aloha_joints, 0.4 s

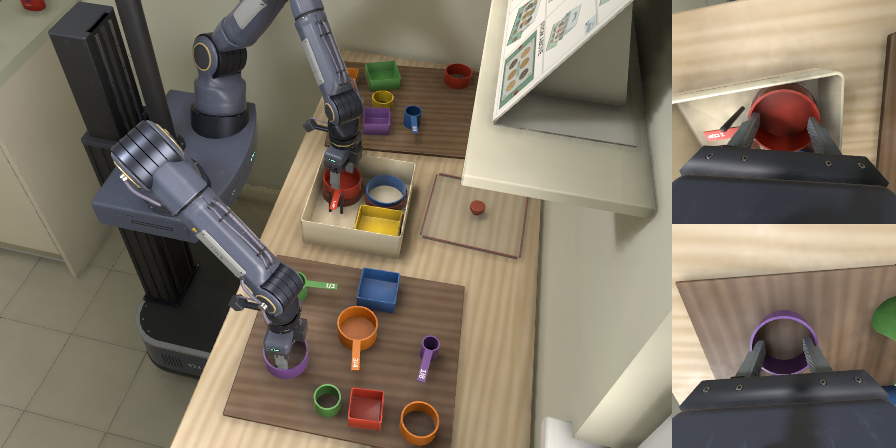R joints 38 34 7 86 -26 52 -22, 443 -483 42, 0 0 -100, -6 100 0, 54. L joints -27 46 0 99 -24 47 32, 439 12 56, 0 0 -100, 23 97 0, 69. Torso joints 533. Base. Camera 688 -1044 1143, -16 63 -76, 97 25 0
[-0.474, 0.804, -0.003, 1.728, -0.426, 0.816, 0.565, 0.63, 0.670, 0.585, 0.122, 1.509, -0.461, 0.902, -0.376, 0.49, 0.533, 0.000, 0.000, 0.000]

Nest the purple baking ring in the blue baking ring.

[-0.470, 0.836, -0.013, 1.732, -0.435, 0.779, 0.572, 0.66, 0.669, 0.585, 0.122, 1.509, -0.461, 0.903, -0.376, 0.60, 0.533, 0.000, 0.000, 0.000]
